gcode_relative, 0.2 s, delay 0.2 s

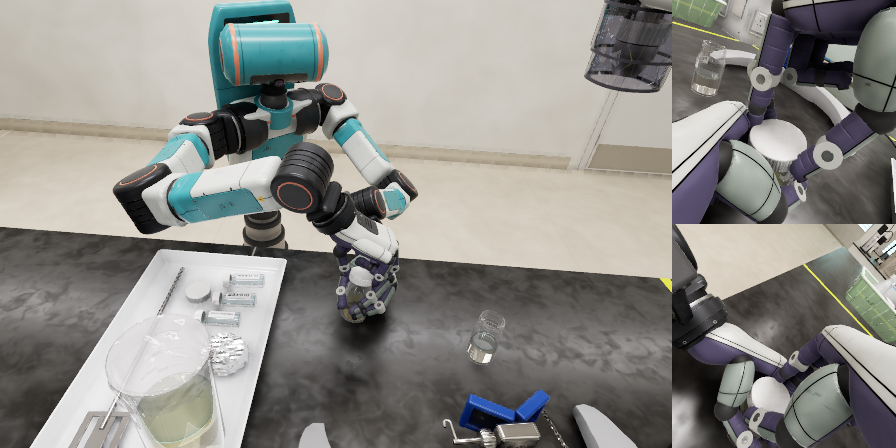R 662 -206 89, 0 0 -100, 60 80 0, 31, tips 31 17 121, 23 66 123, 7 60 122, -8 29 64, -17 31 56. L 667 -240 38, 19 -88 -43, -98 -20 -1, 8, tips 21 -30 119, 22 -53 120, 6 -54 120, -9 -28 60, -19 -30 55. Camera 996 -593 557, -59 55 -58, 66 75 4

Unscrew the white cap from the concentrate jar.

T1 G91 G1 X0.0 Y0.0 Z0.0 A0.0 B0.0 C0.0 S16.2
T1 M100 (index) 1.6 5.2 2.9
T2 G91 G1 X0.5 Y0.6 Z0.0 A0.1 B-0.1 C0.8 S0.0
